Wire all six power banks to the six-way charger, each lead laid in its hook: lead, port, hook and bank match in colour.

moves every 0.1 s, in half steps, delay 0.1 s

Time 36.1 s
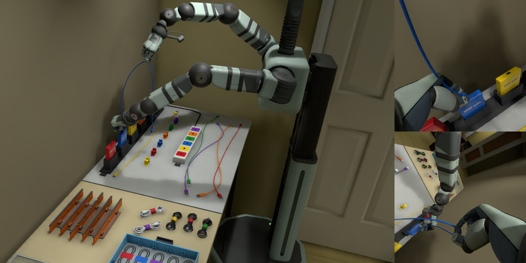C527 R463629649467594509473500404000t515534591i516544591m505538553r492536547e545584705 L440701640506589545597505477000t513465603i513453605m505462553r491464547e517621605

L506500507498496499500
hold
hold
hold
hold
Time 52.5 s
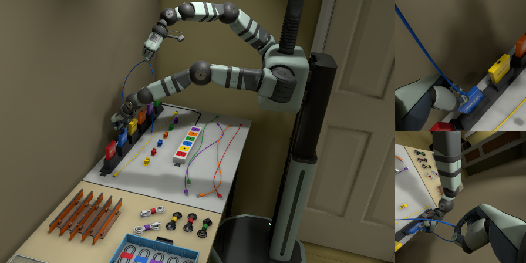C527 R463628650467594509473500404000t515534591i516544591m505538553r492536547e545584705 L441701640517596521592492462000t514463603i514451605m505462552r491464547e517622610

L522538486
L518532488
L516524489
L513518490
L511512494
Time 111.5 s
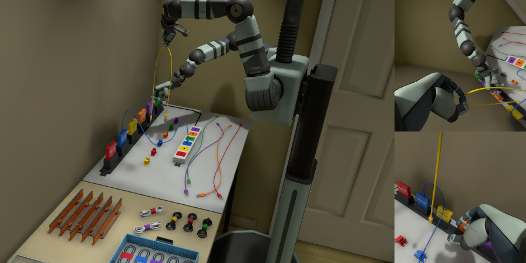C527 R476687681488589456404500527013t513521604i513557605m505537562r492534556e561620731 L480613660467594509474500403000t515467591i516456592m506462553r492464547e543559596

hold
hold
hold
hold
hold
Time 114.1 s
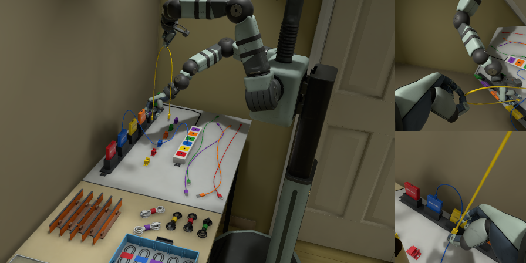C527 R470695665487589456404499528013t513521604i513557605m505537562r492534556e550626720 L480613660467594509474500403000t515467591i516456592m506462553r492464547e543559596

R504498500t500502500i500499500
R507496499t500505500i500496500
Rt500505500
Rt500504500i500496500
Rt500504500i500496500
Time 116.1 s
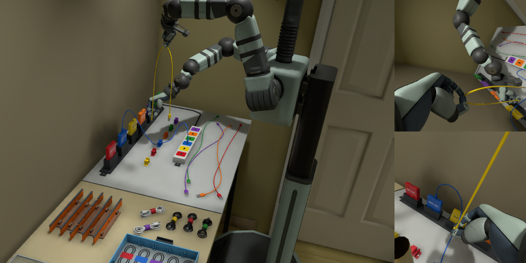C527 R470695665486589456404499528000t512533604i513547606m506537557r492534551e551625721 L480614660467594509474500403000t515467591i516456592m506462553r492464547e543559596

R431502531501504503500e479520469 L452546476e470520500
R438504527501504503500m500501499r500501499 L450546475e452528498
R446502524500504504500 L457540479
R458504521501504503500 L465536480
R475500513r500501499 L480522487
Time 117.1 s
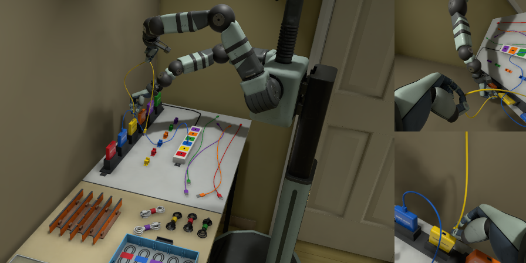C527 R449696675482589457406497533000t512533604i513547606m506538554r492536548e544630710 L464628653467594509474500403000t515467591i516456592m506462553r492464547e529567595

hold
hold
hold
hold
R504498502 L504498500
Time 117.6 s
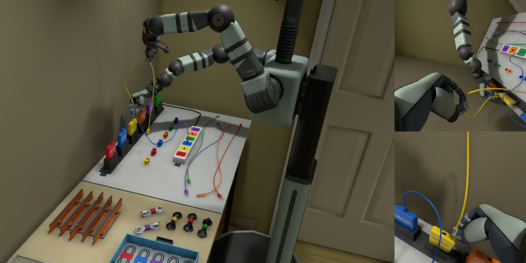C527 R449697675482589457406497533000t512533604i513547606m506538554r492536548e544630710 L464628653467594509474500403000t515467591i516456592m506462553r492464547e529567595

R505498502 L506498501
hold
hold
hold
hold
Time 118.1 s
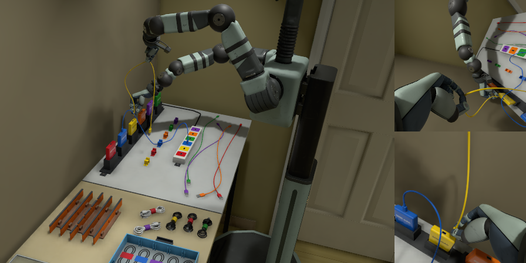C527 R449697675482589457406497533000t512533604i513547606m506538554r492536548e544630710 L464628653467594509474500403000t515467591i516456592m506462553r492464547e529567595

hold
hold
hold
hold
hold
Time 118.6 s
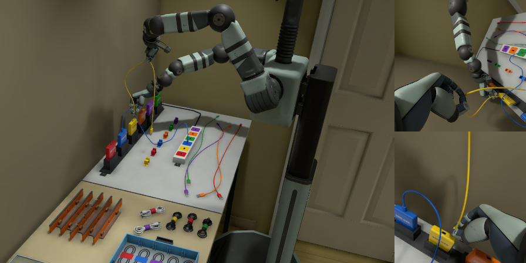C527 R449697675482589457406497533000t512533604i513547606m506538554r492536548e544630710 L464628653467594509474500403000t515467591i516456592m506462553r492464547e529567596

hold
hold
hold
hold
hold
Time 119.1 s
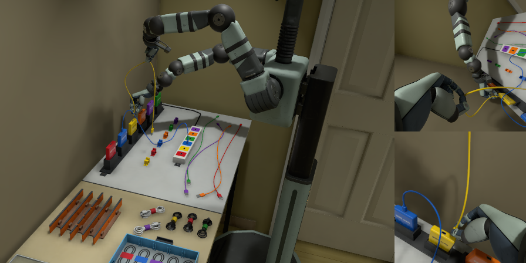C527 R449697675482589457406497533000t512533604i513547606m506538554r492536548e544630710 L464628653467594509474500403000t515467591i516456592m506462553r492464547e529567596

hold
hold
hold
R501502487497502501500
R497504477
R497506477
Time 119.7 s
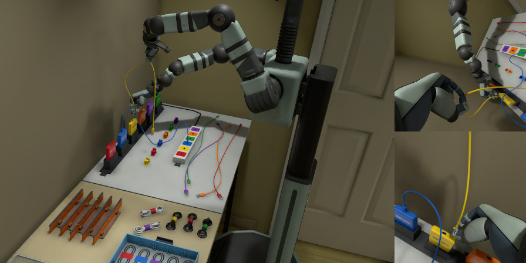C527 R449697674482588457406497534000t512533604i513547606m506538554r492536548e544631710 L464628653467594509474500403000t515467591i516456592m506462553r492464547e529567595

R500506480500502500500
R502508490
R503508497
R502508501
R502506501
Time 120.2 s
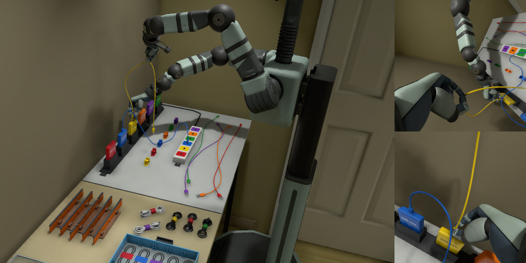C527 R448699670481588456406497535000t512533604i513547606m506538554r492536548e543632706 L464628653467594509474500403000t515467591i516456592m506462553r492464547e529567596

R504504500
R504504500
hold
L502500501
hold
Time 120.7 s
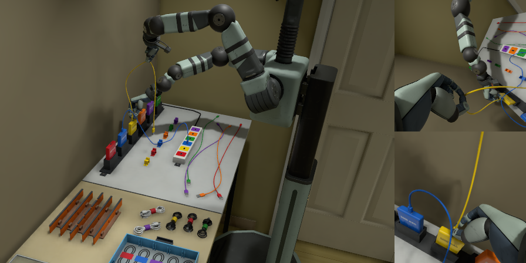C527 R448700670481588456406497535000t513533604i513547606m506538554r492536548e543633706 L464628653467594509474500403000t515467591i516456592m506462553r492464547e529567596

hold
R504498500500498504500
R506494501501498507500
R504498500502500505500
R503500499
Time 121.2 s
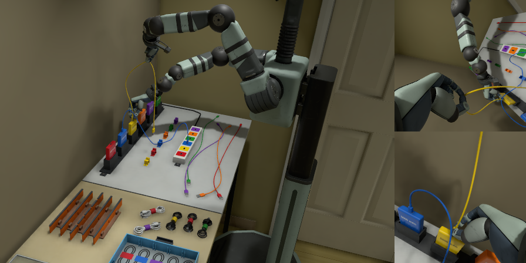C527 R448700670479588457406494534000t513533604i513547606m506538554r492536548e543633708 L464628653467594509474500403000t515467591i516456592m506462553r492464547e529567596

R503502499
hold
R504504500
hold
hold
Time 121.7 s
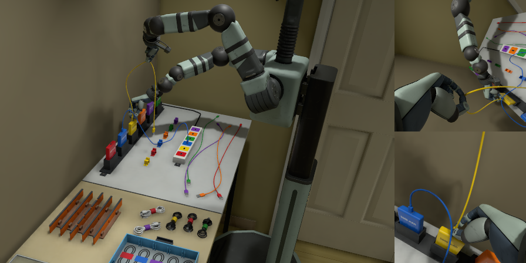C527 R448700670478588457406493534000t513533604i513547606m506538554r492536548e543633708 L464628653467594509474500403000t515467591i516456592m506462553r492464547e529567596

R502502501
hold
hold
hold
hold
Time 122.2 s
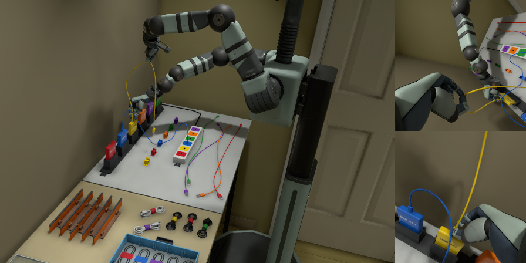C527 R448700670478588457406493534000t513533604i513547606m506538554r492536548e543633708 L464628653467594509474500403000t515467591i516456592m506462553r492464547e529567596

hold
hold
hold
R504506500499496497500t500512496i502487495
R505508498498494495500t502518492i504481491
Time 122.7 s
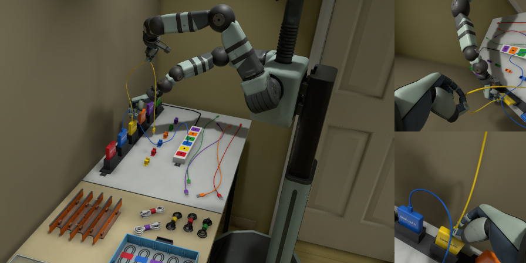C527 R448700670478588457406493534000t513533604i513547606m506538554r492536548e543633708 L464628653467594509474500403000t515467591i516456592m506462553r492464547e529567596

R505510498499496493500t502519492i504480491m500500499r500500499
R505512498499496493500
Rt501518492
hold
hold
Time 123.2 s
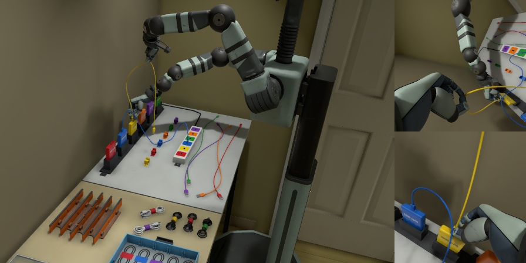C527 R449701670483588455405497531000t514534604i514547605m506538553r492536547e543634706 L464628653467594509474500403000t515467591i516456592m506462553r492464547e529567596

hold
hold
hold
hold
hold
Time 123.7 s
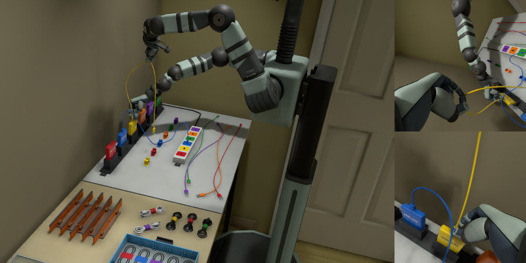C527 R449701670483588455405497531000t514534604i513547606m506538553r492536547e543634706 L464628653467594509474500403000t515467591i516456592m506462553r492464547e529567596

hold
hold
hold
hold
hold
hold
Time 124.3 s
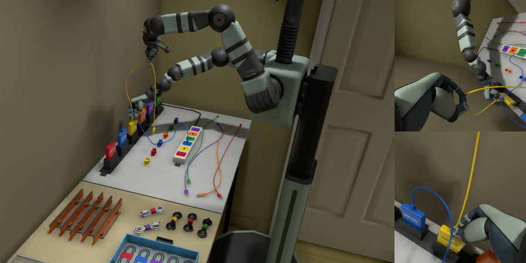C527 R449701670483588455405497531000t514534604i513547606m506538553r492536547e543634706 L464628653467594509474500403000t515467591i516456592m506462553r492464547e529567596

hold
hold
hold
hold
hold
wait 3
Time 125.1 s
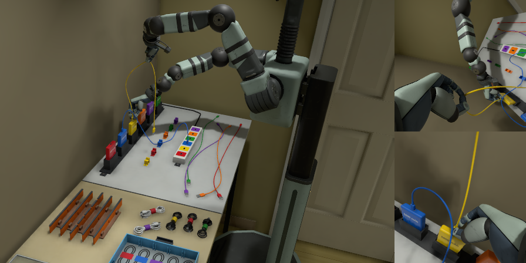C527 R449701670483588455405497531000t513534604i513547606m506538553r492536547e543634706 L464628653467594509474500403000t515467591i516456592m506462553r492464547e529567596

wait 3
R505512498500498496500
R505514498498496490500
R507518499499496488500
R507518499499496488500
R507516499
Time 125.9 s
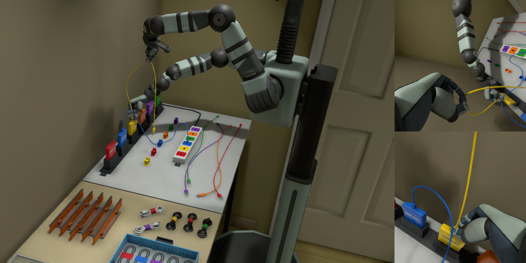C527 R449702670488588453404502529000t513534604i513547606m506538553r492536547e542634704 L465628653467594509474500403000t515467591i516456592m506462553r492464547e529567596

hold
hold
hold
hold
hold
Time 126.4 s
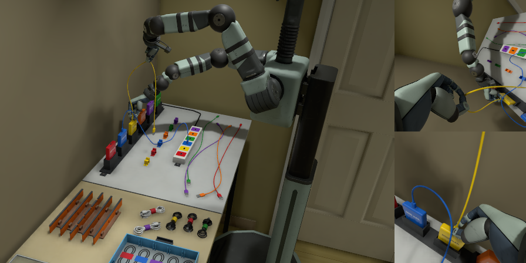C527 R449702670490588453404504528000t513534604i513547605m506538553r492536547e541634703 L465628653467594509474500403000t515467591i516456592m506462553r492464547e529567596

hold
hold
hold
hold
hold
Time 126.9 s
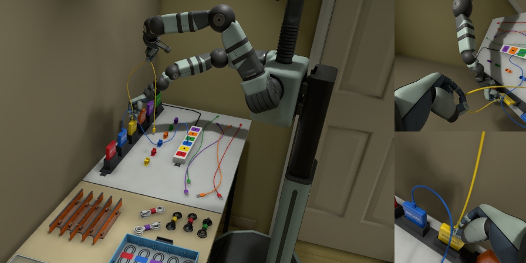C527 R449702670490588453404504528000t513534604i514547605m506538553r492536547e541634703 L465628653467594509474500403000t515467591i516456592m506462553r492464547e529567596

hold
hold
hold
hold
hold
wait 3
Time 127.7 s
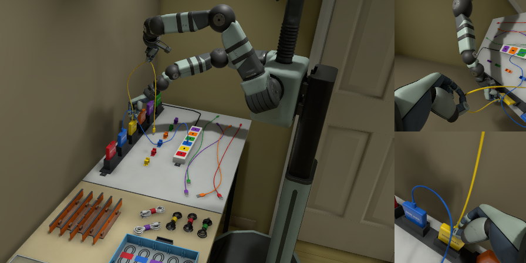C527 R449702670490588453404504528000t513534604i514546605m506538553r492536547e541634703 L465628653467594509474500403000t515467591i516456592m506462553r492464547e529567596

R508516497499500493500t502521490i504478489m500500499
R510520498498498490500t503523489i505476488
R510524498499498488500
R511526496499498488500
R511524496i505476487
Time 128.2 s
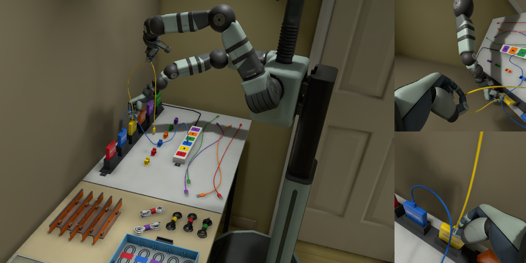C527 R449702670494587451404509528000t514534604i514546605m506538552r492536547e541634701 L465628653467594509474500403000t515467591i516456592m506462553r492464547e529567596

hold
hold
hold
hold
hold
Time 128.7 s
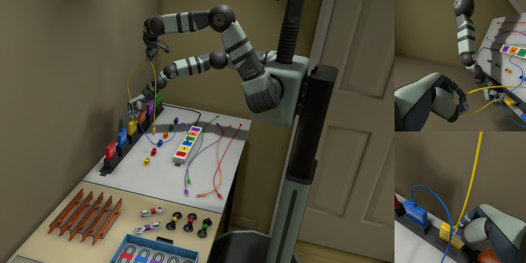C527 R449702670495587451404510527000t514533604i514545605m506538552r492536547e540634699 L465628653467594509474500403000t515467591i516456592m506462553r492464547e529567596

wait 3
R511526496
hold
R511522496
R508518497
R505510498
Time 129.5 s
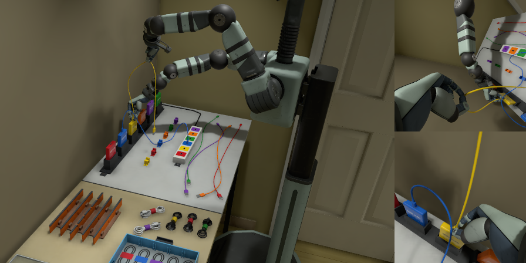C527 R449702670495587451404510527000t514533604i514545605m506538552r492536547e540634699 L465628653467594509474500403000t515467591i516456592m506462553r492464547e529567596

R503504497
R503504497502500496500
R505502498
hold
hold
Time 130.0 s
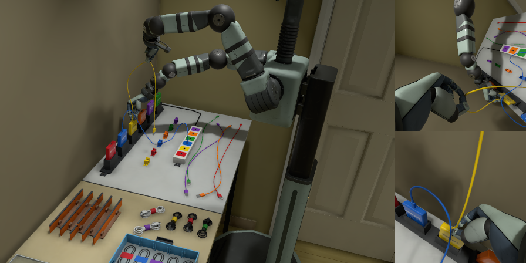C527 R448702670497587452404512527000t514533604i514545605m506538552r492536547e540634698 L464628653467594509474500403000t515467591i516456592m506462553r492464547e529567596

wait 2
R504500500t501513495i502488495
R504496500t500499500i500499500
R504496500i500501500
R504496500
Rt500500499i500501500
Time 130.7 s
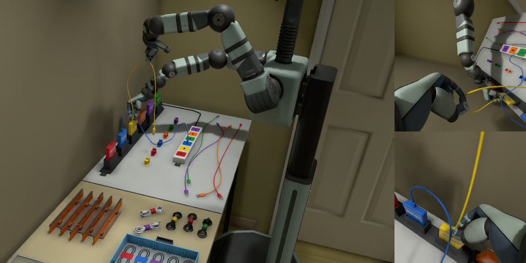C527 R448702670497587452405512527000t513530605i514546605m506538552r492536547e540633698 L464628653467594509474500403000t515467591i516456592m506462553r492464547e529567596

R505494502
R507486508t500495500i499505500m500500501
R510476513t500491500i499510499m500500502r500499504
R514470517i499511499m500499506r500498505
R522472514i500506500m500499504r500498505
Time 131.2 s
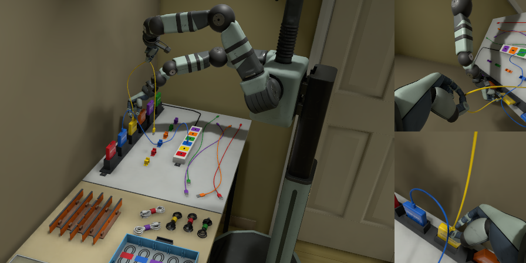C527 R449699672497587452405512527006t513526604i513551605m506538553r492535548e540631701 L464628653467594509474500403000t515467591i516456592m506462553r492464547e529567596

R537482501503500503500m500499506r500499504
R550492485506500505500t499499500r500500503
R561498477506500505500m500500502e525494546
R564500474506498507500m500500502e523500541
R564502474506498507500r500500501e519496535
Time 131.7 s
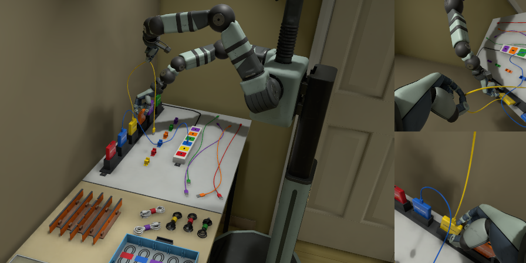C527 R459695671494589455404508528013t513521604i513558605m506536560r492534555e546626713 L464628653467594509474500403000t515467591i516456592m506462553r492464547e529567596

R562502473506500505500e513496525
R558502473506500505500e512500518
R552502477506498505500
R535500485
R517500492
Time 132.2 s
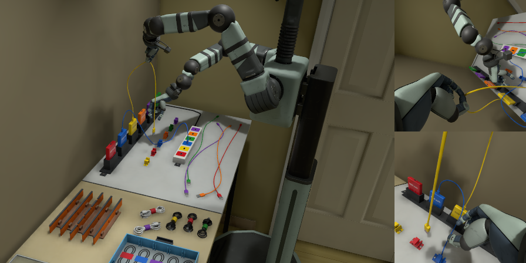C527 R475696664489591460404500527014t512521604i513558605m506536562r492534556e551625721 L464628653467594509474500403000t515467591i516456592m506462553r492464547e529567596

R508500497500500500500
hold
hold
hold
hold
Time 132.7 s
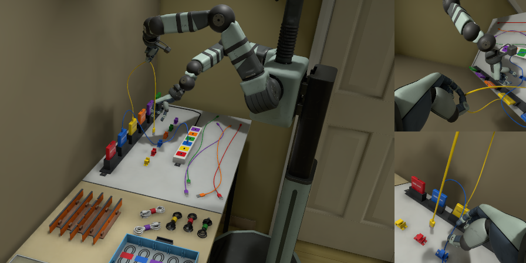C527 R477696663489591461404500527014t512521604i513558605m506536562r492534556e551625721 L464628653467594509474500403000t515467591i516456592m506462553r492464547e529567595

R499510482503514499500
R498520464504526500500
R497522457504528502500
R496520461504524502500
R495516467502516501500
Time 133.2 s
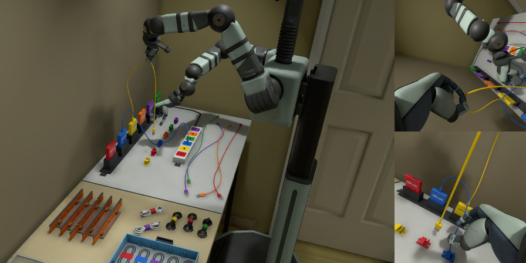C527 R476700658483592465409499541014t512521604i513558605m506536562r492534556e546627713 L464628653467594509474500403000t515467591i516456592m506462553r492464547e529567596

R494510475
R494508480
R495508482
R496506489
hold
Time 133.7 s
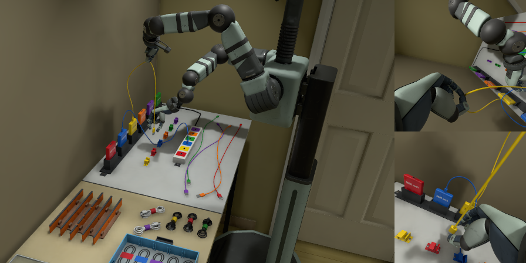C527 R473703651480592466412498547014t512521604i513558605m506536562r492534556e542630704 L464628653467594509474500403000t515467591i516456592m506462553r492464547e529567596

hold
hold
hold
hold
R504496500t500501500
